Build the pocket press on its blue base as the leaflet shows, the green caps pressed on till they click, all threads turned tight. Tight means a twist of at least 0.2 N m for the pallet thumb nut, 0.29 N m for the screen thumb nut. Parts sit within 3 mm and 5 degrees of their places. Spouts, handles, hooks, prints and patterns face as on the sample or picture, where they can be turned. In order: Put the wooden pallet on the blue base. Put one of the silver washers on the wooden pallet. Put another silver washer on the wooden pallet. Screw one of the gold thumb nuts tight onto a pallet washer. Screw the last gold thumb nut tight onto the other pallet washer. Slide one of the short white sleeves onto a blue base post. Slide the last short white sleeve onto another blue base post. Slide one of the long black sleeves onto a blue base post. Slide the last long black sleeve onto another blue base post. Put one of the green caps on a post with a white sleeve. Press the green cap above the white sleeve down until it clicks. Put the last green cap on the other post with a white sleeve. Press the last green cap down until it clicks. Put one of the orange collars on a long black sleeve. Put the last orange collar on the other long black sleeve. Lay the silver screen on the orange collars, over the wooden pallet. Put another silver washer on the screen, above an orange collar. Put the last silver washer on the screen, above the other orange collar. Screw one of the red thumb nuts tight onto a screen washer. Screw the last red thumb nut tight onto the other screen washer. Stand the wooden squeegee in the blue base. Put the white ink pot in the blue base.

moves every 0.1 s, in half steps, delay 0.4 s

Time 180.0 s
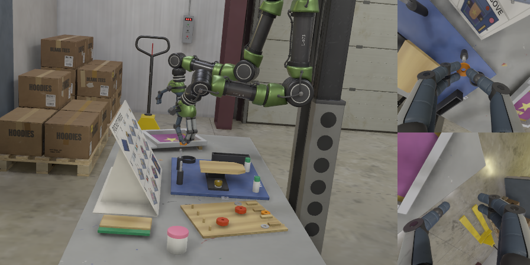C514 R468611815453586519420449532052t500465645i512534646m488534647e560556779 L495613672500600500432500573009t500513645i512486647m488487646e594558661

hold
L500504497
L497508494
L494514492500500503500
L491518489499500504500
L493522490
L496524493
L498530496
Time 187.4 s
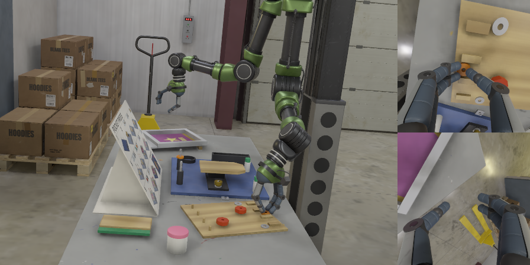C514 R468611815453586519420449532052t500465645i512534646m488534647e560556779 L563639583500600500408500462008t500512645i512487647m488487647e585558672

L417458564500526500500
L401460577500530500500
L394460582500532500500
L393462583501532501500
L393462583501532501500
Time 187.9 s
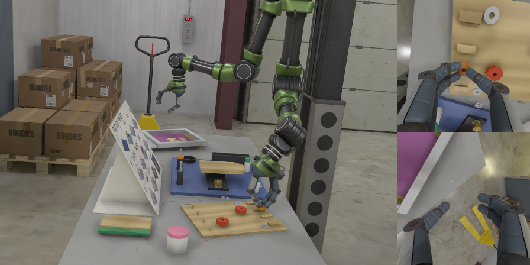C514 R468611815453586519420449532052t500465645i512534646m488534647e560556779 L559635586500600500406500466008t500512645i512487647m488487647e586558675

L392462585501532501500
L392462585501532501500
L390462583501532501500
L390462583501534501500
L390462583501534501500
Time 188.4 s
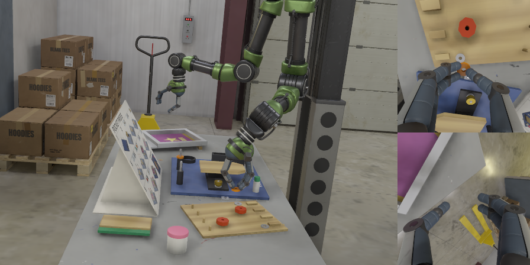C514 R468611815453586519420449532052t500465645i512534646m488534647e560556779 L538627601501600499401501487008t500512645i512487647m488487647e594556680

L390462583501534501500
L393462583501532501500
L397464579503530503500
L414472567503526503500
L435478551501520501500
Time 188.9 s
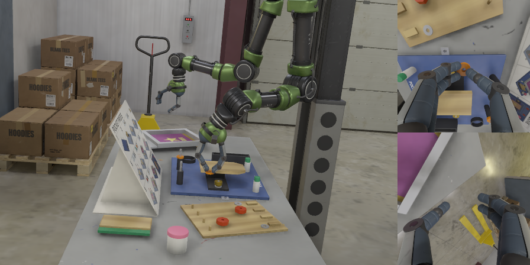C514 R468611815453586519420449532052t500465645i512534646m488534647e560556779 L517620618501600499400501509008t500512645i512487647m488487647e599557674

L461486532
hold
L496496504501502501500
hold
L501500499
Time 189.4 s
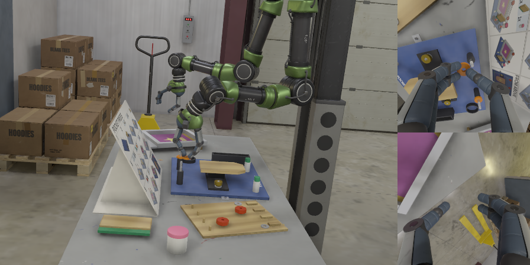C514 R468611815453586519420449532052t500465645i512534646m488534647e560556779 L498614632501600499404501528008t500512645i512487647m488487647e593558665

hold
hold
L500502497
L500508494
L498514490500500503500
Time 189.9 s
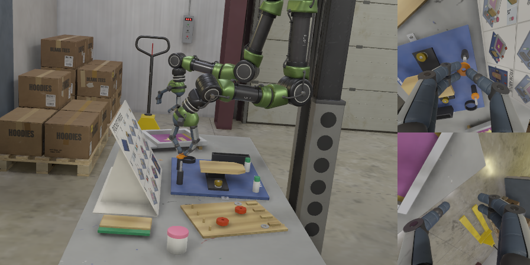C514 R468611815453586519420449532052t500465645i512534646m488534647e560556779 L496613634500600500405500530008t500512645i512487647m488487647e592559664

L498520487
L498522487
L498524490501500501500
L500530494
L500536497
L501542499
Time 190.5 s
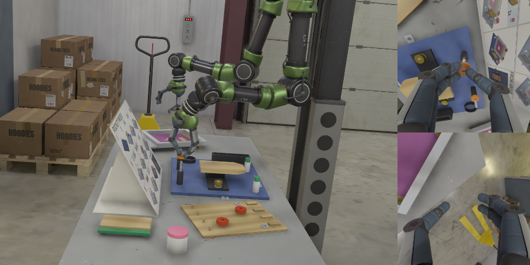C514 R468611815453586519420449532052t500465645i512534646m488534647e560556779 L495615633500600500405500530008t500512645i512487647m488487647e591559664

L501544499
L503536500
L501526501
hold
hold
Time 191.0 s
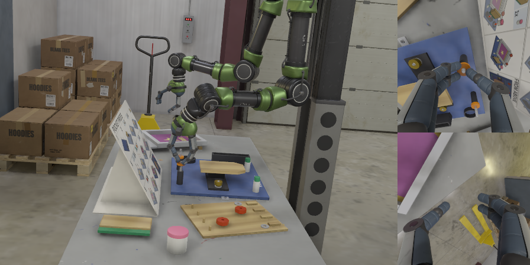C514 R468611815453586519420449532052t500465645i512534646m488534647e560556779 L495621632499600501405499530008t500512645i512487647m488487647e590559664

hold
hold
R501502496500504500500 L503500500t500497498i500503498m500503498
R500504492499508499500 Lt500507500i500493500m500494500
R500508486499510499500 L503498500t500519501i500483500m500483500
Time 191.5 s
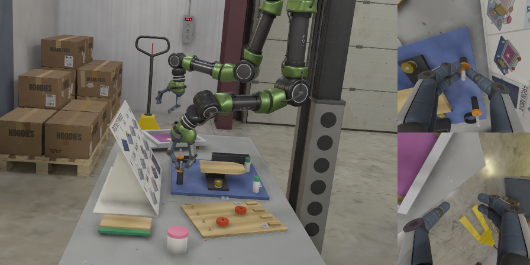C514 R468611815453586519420449532052t500465645i512534646m488534647e560556779 L495626632499600500405499530008t500512645i512487647m488487647e589559663

R500508486499512499500 L503494500t500522501i500480500m500479500
R500508486497514500500 L503486500t500517500
R501510484496516499500 L501476501i500492500
R500512480493520496500 L500460508
R497516475491522495500 L501448523500504500500
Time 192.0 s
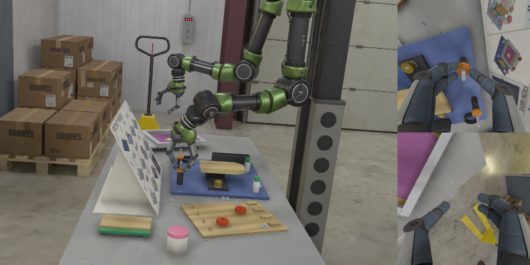C514 R467612814454587520421450535052t500465645i512534646m488534647e560556779 L495626632499600500405499530028t500523646i512478647m488478647e589559663

R495518473490526490500 L497450555500512500500
R494518472488526492500 L495462589500520500500
R494518472487528490500 L491476622500526500500
R495518470487526490500 L492486642500528500500
R497518472486526489500 L492490650500530500500
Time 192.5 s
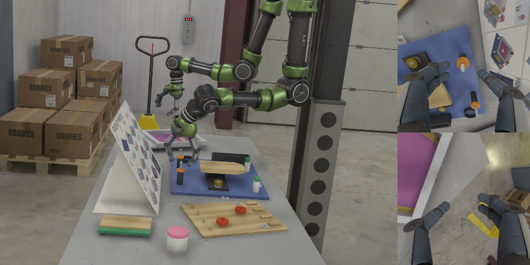C514 R467615810459588522425453546052t500465645i512534646m488534647e559556779 L495620634499600500405499531052t500535645i512467647m488466647e590559664

R497518475484524488500 L492492656500532500500
R497518475484526488500 L491494657501532501500
R495516473483524486500 L489498656501532501500
R495516473483524486500 L489506656503532500500
R497516475484524485500 L489514656503532500500
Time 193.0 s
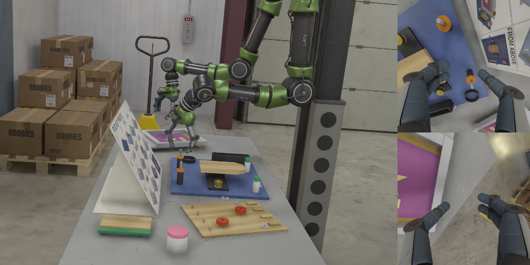C514 R466619805469593521432463563052t500465645i512534646m488534647e554555779 L493616658500600500412500547052t500535645i512467647m488466647e594558663

R497516477484522485500 L492522656503532500500
R497516477484522485500 L492524656503532500500
R495514479483522483500 L491528654501532499500
R495514479483522483500 L489528656501532499500
R495510482486518486500 L489528656501532501500
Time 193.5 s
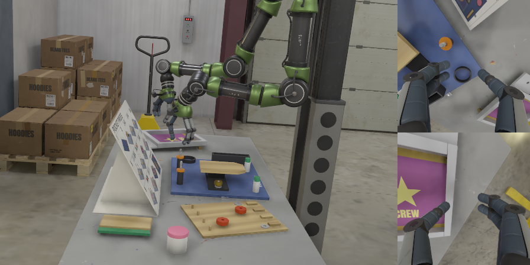C514 R465623800481597515440477577052t500465645i512534646m488534647e548553781 L491617688499600500424500565052t500535645i512467647m488466647e590559660

R498508484488514489500 L489526656501532501500
R501506487490512490500 L491526652501532501500
R500506489491510492500 L492524647503532500500
R501506490491510492500 L493520623503526500500
R501504490494508492500 L495516595501520499500
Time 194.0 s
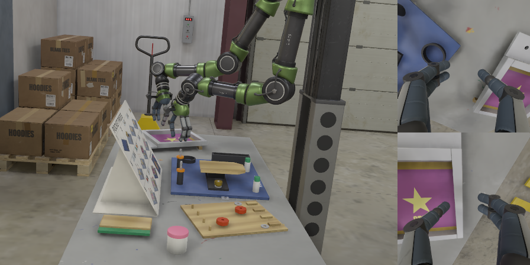C514 R464626796493600506450491586052t500465645i512534646m488534647e541549783 L489622718500600499439500580052t500535645i512467647m488466647e578559664

R501502493 L498508557
L501504528
L502500510501502501500
hold
hold
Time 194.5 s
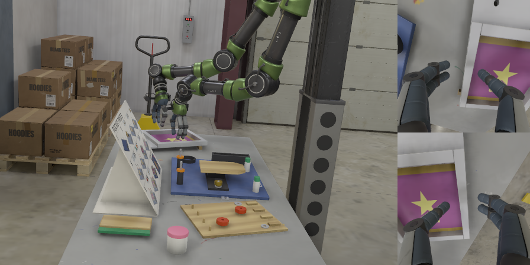C514 R464627794499600501456499590052t500465645i512534646m488534647e536547785 L487627743500600499455501589052t500535645i512467647m488466647e564555676

hold
R500512500t500504500i500496500m500496500 L501512499t500496500i500505500m500504500
R500526500t500505500i500495500m500495500 L501526499t500495500m500505500
R500536500497500500500t500505500m500495500 L501536499t500495500i500505500m500505500
R501536501t500505500i500495500m500495500 L501538499t500495500i500506500m500505500
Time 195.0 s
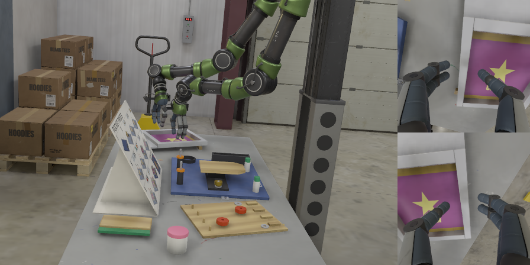C514 R464627793500600501456499590052t500465645i512534646m488534647e536547785 L487627746500600500456500590052t500535645i512467647m488466647e562555678

R501534501t500505500i500495500m500495500 L501534499t500495500i500506500m500505500
R503528500t500505500i500495500m500495500 L501530499t500495500i500506500m500505500
R503522497t500505500i500495500m500495500 L503524497t500495500i500506500m500505500
R503516497t500505500i500495500m500495500 L503518497t500495500i500506500m500505500
R503510497t500505500i500495500m500495500 Lt500495500i500506500m500505500
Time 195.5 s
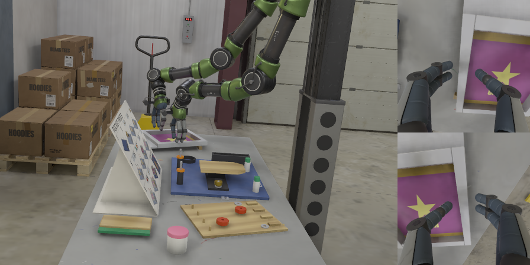C514 R463633794500600499456501590040t500471645i512528647m488528647e533545786 L487633746500600500456500590040t500529645i512473647m488472647e561554679

Rt500505500i500495500m500495500 L501504499t500495500i500506500m500505500
Rt500505500i500495500m500495500 Lt500495500i500506500m500505500
Rt500505500i500495500m500495500 Lt500495500i500506500m500505500
Rt500505500i500495500m500495500 Lt500495500i500501499m500505500
Rt500499500i500495500m500495500 Lt500501500i500500499m500505500
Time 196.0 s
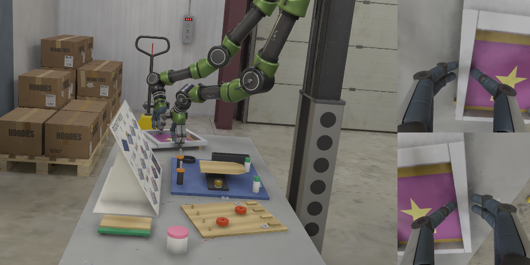C514 R463637794500600499456501590025t500479645i512521647m488521647e530543787 L487637746500600500456500590025t500522645i512482647m488479647e560554680

Rt500505498i500497499m500497499 Lt500499500i500503499m500501500
Rt500513494i500491496m500491496 Lt500491496i500510497m500506497
Rt500521491i500486494m500486494 Lt500482493i500515495m500512495
Rt500521490i500485493m500485493 Lt500477489i500519492m500516493
Ri500485494m500485494 Li500518493
hold
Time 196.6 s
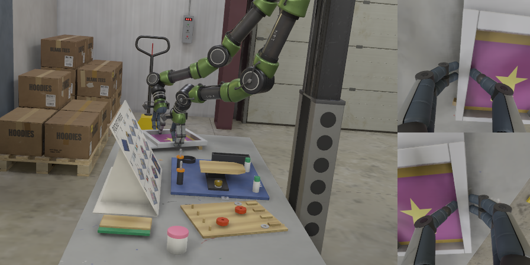C514 R463637794500600499456501590018t500482646i512516647m488516647e530543787 L487637746500600500456500590019t500519646i512484647m488484647e560554680

R504494498 L503496497t500480491
hold
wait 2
R503494497
hold
hold
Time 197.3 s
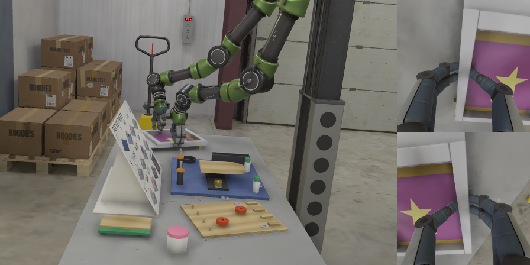C514 R463637794500600499456501590015t500484645i512516646m488516646e530543787 L487637746500600500456500590015t500517645i512485647m488485646e560554680

hold
R501490499 L503490497
R501482499 L503482497
R501472499 L503472497
R503464500 L503466497
R504466498 L504466498
R504470498 L504470498
L504478498
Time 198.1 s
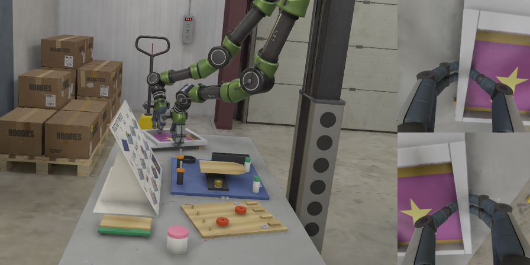C514 R463637794500600499456501590015t500484645i512516646m488516646e531543787 L487637746500600500456500590015t500517645i512485647m488485646e560554680

hold
R501492499
L501496499
hold
hold
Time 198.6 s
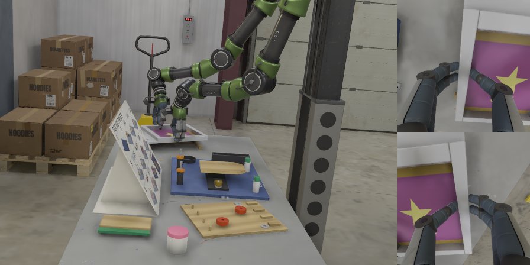C514 R464631794500600499456501590015t500484645i512516646m488516646e534545786 L487631746500600500456500590015t500517645i512485647m488485646e562554679

hold
B494506500
B485516501
B474527501
B466536501
R513486490 B460542502
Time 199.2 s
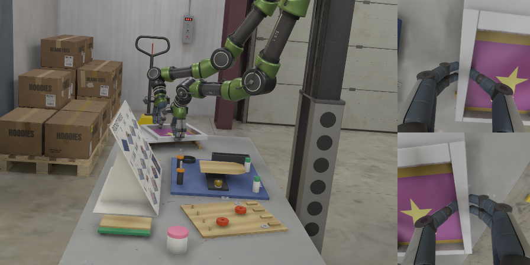C514 R463631794500600499456501590015t500484645i512516646m488516646e534545786 L487631746500600500456500590015t500517645i512485647m488485646e562554679

R508488494501500501500 B459544502
B461542502
R496500504 B466536501
B474528501
B484517501
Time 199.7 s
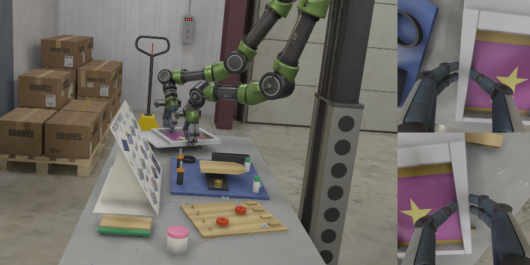C514 R480630777500600499456500590015t500484645i512516646m488516646e549546771 L504631729500600500456500590015t500517645i512485647m488485646e577555664

hold
hold
hold
Rt500519492i500484494m500484494
hold
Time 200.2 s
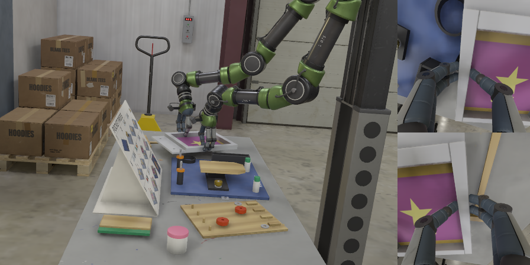C514 R494630761500600500455500590015t500484645i512516646m488516646e564545755 L518630714500600500455500589015t500517645i512485647m488485646e593554648

hold
hold
hold
hold
hold
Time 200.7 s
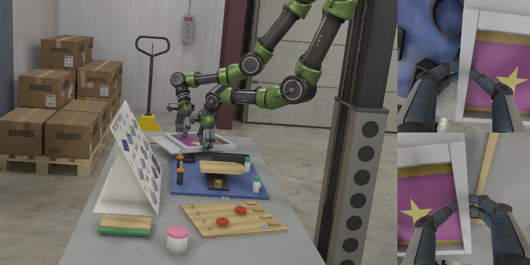C514 R493631763500600500456501590015t500484645i512516646m488516646e564546755 L517631715500600500455500589015t500517645i512485647m488485646e593554648

hold
hold
hold
R508486486500502500500 L507486484500502500500
R512476473500504500500 L506476470500504500500
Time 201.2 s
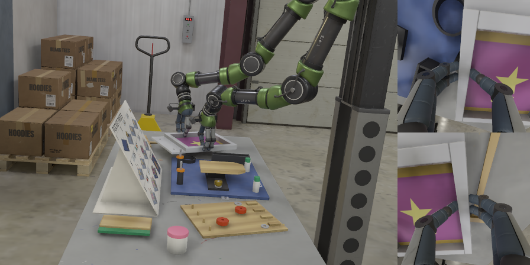C514 R494631763500600500455500590015t500484645i512516646m488516646e564546755 L517631715500600500455500589015t500517645i512485647m488485646e593554648

R520460450500506500500 L507462443500506500500
R530448429500510500500 L511450419501510501500
R536442410500512500500 L515444401501512501500
R542438399500514500500 L517440389500514500500
R543440394500514500500 L519442385500516500500
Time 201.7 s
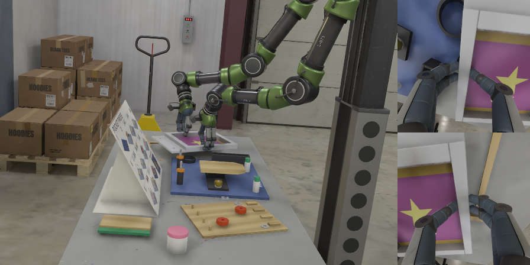C514 R494629761500600500457500590015t500484645i512516646m488516646e566547754 L518629712500600500456500590015t500517645i512485647m488485646e594555647

R543444394500514500500 L517444384500516500500
R541454393500516500500 L516454382500516500500
R541464390499516501500 L514466381500516500500
R544478387499516501500 L514478378500516500500
R547486384497516500500 L516488377500516500500
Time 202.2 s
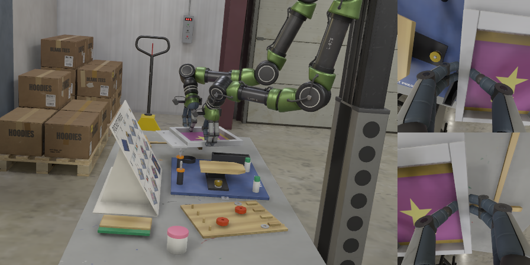C514 R501618743500600500464500593015t500484645i512516646m488515646e579553747 L520619693499600500464500593015t500517645i512485647m488485646e603558638

R548494383499516499500 L517494375500516500500
R547496382499516499500 L517496375500516500500
R545496383500516500500 L517496378499516499500
R545498383499518501500 L517496378499516499500
R547498384499518501500 L516496379499518499500
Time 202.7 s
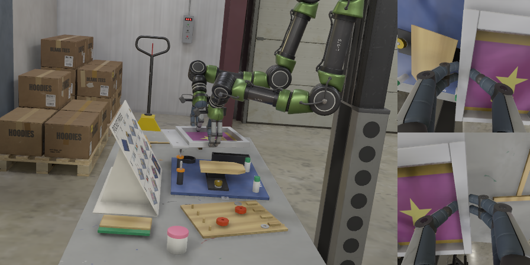C514 R509613722500600500474500597015t500484645i512516646m488515646e590557741 L522614670499600501474499597015t500517645i512485647m488485646e611559632

R547498384499516501500 L516498379500518500500
R546498386499516501500 L516498382500516500500
R544498390499516501500 L514498387500516500500
R536498407497514500500 L512498406i500518492m500516493
R528498430499510499500 L510498429499510499500
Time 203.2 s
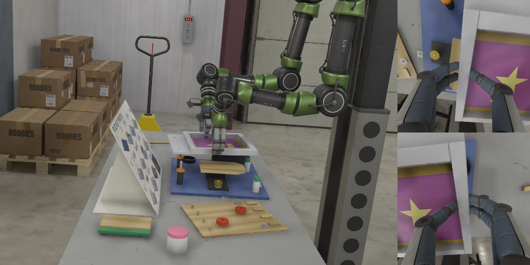C514 R517613699500600501485499599015t500484645i512515646m488515646e598558738 L525613646500600501485499599015t500517645i512485647m488485646e614559631

R517498459 L508498457
hold
R506496494
R503496500499500501500
hold
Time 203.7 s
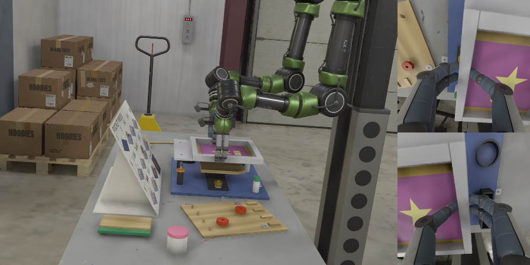C514 R524613680500600501495499600015t500484645i512516646m488515646e601558736 L527614626500600501494499600015t500517645i512486647m488485646e612559630

hold
hold
hold
R503498503
R502500504 L502498504
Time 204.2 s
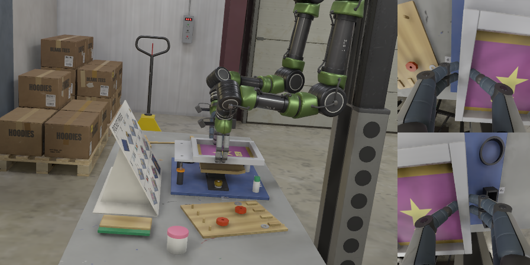C514 R525613678500600500495500600015t500484645i512516646m488515646e601558736 L527614625500600500495500600015t500517645i512485647m488485646e612559630

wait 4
R501500501 L501500501
R501504501499500501500 L500502503499500501500
R502510504 L500508503
R502514504 L502510504
R502516504499500501500i500483493m500484493 L502514504500502503500
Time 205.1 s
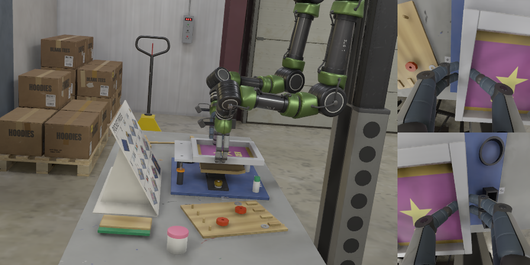C514 R525614679500600500495500600015t500484645i512516646m488515646e601558736 L527614625500600500495500600015t500517645i512485647m488485646e612559630

R503516503 L503514503
R501518501 L501516501
R501520501 L501518501500500500500
R501524501 L501524501
R501528501 L501528501
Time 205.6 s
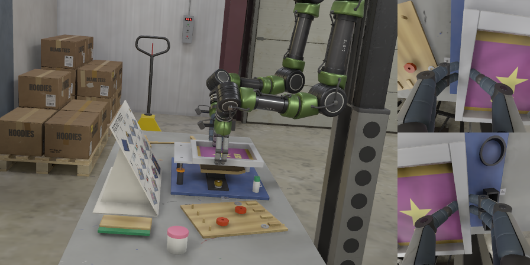C514 R524616679499600500495500600015t500484645i512516646m488515646e601558736 L527616625500600500495500600015t500517645i512485647m488485646e612559630

R501528501 L504528501
R501526501 L501526501
R503518500 L501518501
R503512500 L501512501
hold
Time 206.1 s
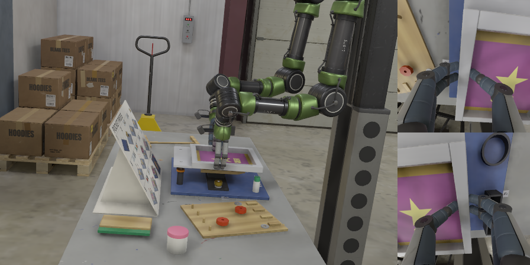C514 R525621679499600500495500600015t500484645i512515646m488515646e601558736 L527621626499600500495500600015t500517645i512485647m488485646e612559630

hold
hold
hold
hold
hold
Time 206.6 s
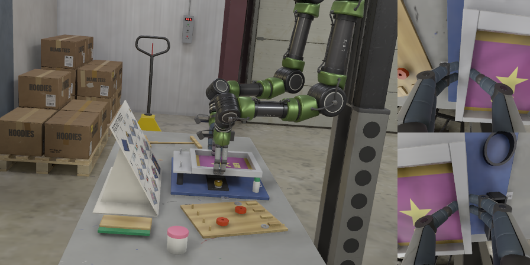C514 R524625679499600500495500600014t500484645i512516646m488515646e601558736 L527624626499600500495500600014t500517645i512485647m488485646e611559630

Rt500518493
Rt500511496i500490496m500490496 Lt500488495i500511496m500510496
Rt500502499i500498499m500498499 Lt500498499i500502499m500502499
Rt500499500i500501500m500501500 Lt500501500i500499500m500499500
R501498501t500498500i500502500m500502500 L501498501t500502500i500498500m500498500
Rt500497500i500503500m500503500 Lt500503500i500497500m500497500
Rt500494500i500506500m500506500 Lt500506500i500492500m500494500
R501492501t500489500i500510500m500510500 L503494500t500512500i500487499m500488500
R501484501t500491500 L503488500t500509500i500490499m500490500
R499472507 L506476497499498501500i500494500
R492460520 L510462490500496500500
R480456541 L519454474500490500500
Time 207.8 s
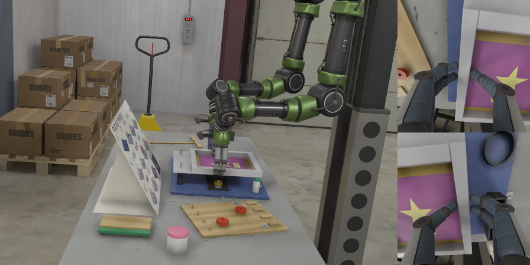C514 R524624679499600499495500600023t500480645i512520647m488520646e601558736 L527624626499600500495500600023t500521645i512481647m488481646e611559630

R461460570 L533458448500482500500
R444470596 L545474427500472500500
R432478615 L552498414500468500500
R426482623501500499500 L555524414501468499500
R425484628 L549546422500472497500
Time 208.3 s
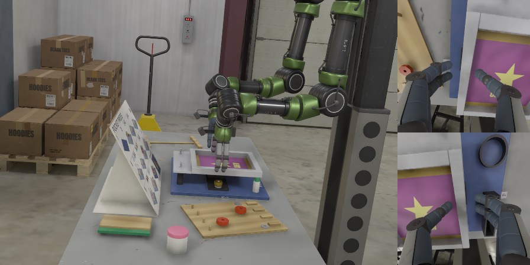C514 R523619681499600499495501600040t500471645i512528647m488528646e601558737 L528620624499600500494500600042t500530645i512471647m488471646e613559630

R422484628 L542560433499476499500
R424484629 L538568440499478499500
R425484628 L534566450500480500500
R426484626 L527554460500484500500
R433484616503500500500 L521538473
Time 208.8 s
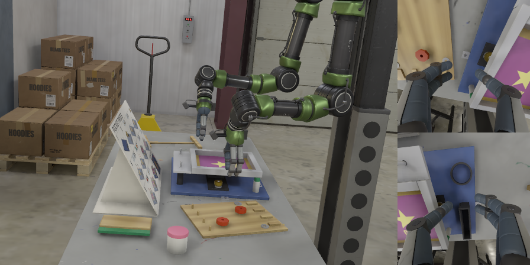C514 R511615702499600499495501600040t500471645i512528647m488528646e595557738 L537620609499600501475499597042t500530645i512471647m488471646e618559632

R446486595 L512520484
R462490569 L507508493497498500500
R478494540
hold
hold
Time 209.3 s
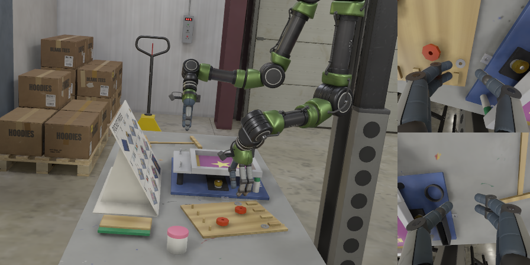C514 R496612726500600499495501600040t500471645i512528647m488528646e582554742 L542632599500600501463499593042t500530645i512471647m488471646e618559632

hold
hold
L503510500t500496500i500505500m500504500
L504520501
L504528501t500496500i500505500m500504500
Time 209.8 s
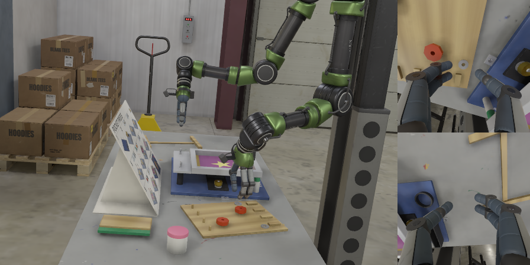C514 R491611735500600500495500600040t500471645i512528647m488528646e576552744 L543633598500600500462500592042t500530645i512471647m488471646e618559632

L504528501t500496500i500505500m500504500
L503526500t500496500i500505500m500504500
L503522500t500496500i500505500m500504500
L503518500t500496500i500505500m500504500
L503514500t500496500i500505500m500504500
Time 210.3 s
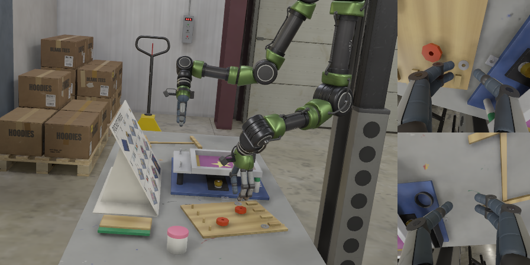C514 R491611735500600500495500600040t500471645i512528647m488528646e576552744 L543635598500600500462500592035t500526645i512475647m488475646e618559632

Lt500496501i500505500m500504501
L501504501t500496501i500505500m500504501
Lt500496500i500505500m500505500
Lt500494500i500505500m500506500
Lt500494500i500506500m500506500
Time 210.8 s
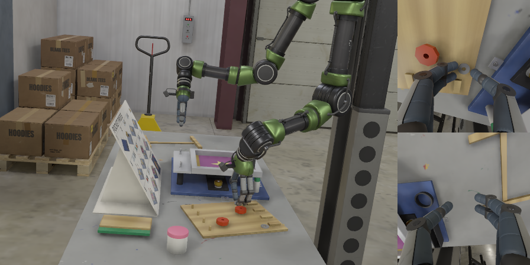C514 R491611735500600500495500600040t500471645i512528647m488528646e576552744 L544640598500600500462500592023t500521645i512482647m488480646e617559631

Lt500495500i500506500m500506500
Lt500494500i500501500m500506500
Lt500494499m500506499
L503502500t500494499i500500499m500501499
Lt500498499i500504499m500504499
